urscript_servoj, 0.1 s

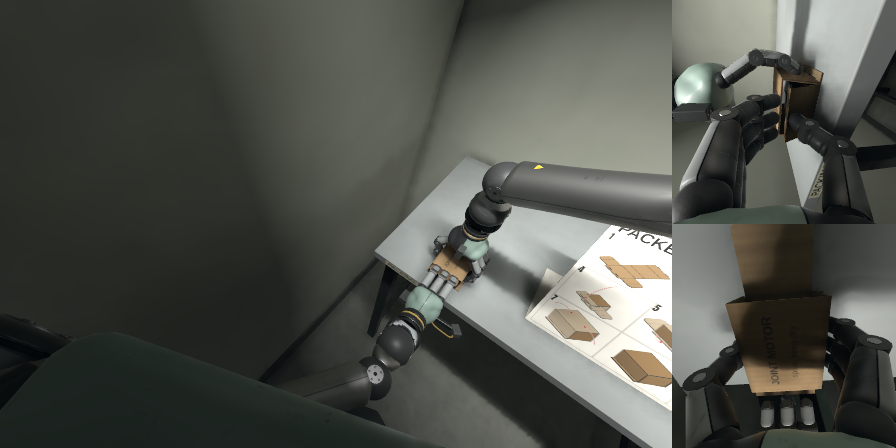R joints 94 23 -124 81 -58 5 -96, 590 -182 35, 5 -2 -100, -43 -90 0, 79, tips 0 -51 144, 23 46 147, 0 46 146, -23 46 146. L joints 0 1 -57 88 32 -7 2, 520 -147 49, 90 -41 -16, -15 7 -99, 10, tips 0 15 144, 23 -13 146, 0 -13 146, -23 -13 146. Torso joints 787. Base. Camera 126 21 687, 60 18 -78, 28 -96 0
servoj([1.6366, 0.4059, -2.1581, 1.4127, -1.0197, 0.0902, -1.6724]) # right
rq_move(94) # right
set_thumb([0.000, -0.051, 0.144]) # right
set_index([0.023, 0.046, 0.147]) # right
set_middle([0.000, 0.046, 0.146]) # right
set_ring([-0.023, 0.046, 0.146]) # right
servoj([-0.0034, 0.0168, -0.9934, 1.5408, 0.5591, -0.1262, 0.0285]) # left
rq_move(234) # left
set_thumb([0.000, 0.015, 0.144]) # left
set_index([0.023, -0.013, 0.146]) # left
set_middle([0.000, -0.013, 0.146]) # left
set_ring([-0.023, -0.013, 0.146]) # left
set_torso([0.787])
set_base([0.000, 0.000, 0.0000])

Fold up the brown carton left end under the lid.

servoj([1.6250, 0.4038, -2.1616, 1.4132, -1.0106, 0.0843, -1.6714]) # right
rq_move(124) # right
set_thumb([0.000, -0.026, 0.142]) # right
set_index([0.023, 0.030, 0.145]) # right
set_middle([0.000, 0.029, 0.145]) # right
set_ring([-0.023, 0.029, 0.146]) # right
servoj([0.0100, 0.0070, -0.9887, 1.5291, 0.5540, -0.1131, 0.0359]) # left
rq_move(255) # left
set_thumb([0.000, 0.005, 0.140]) # left
set_base([0.000, 0.000, 0.0001])
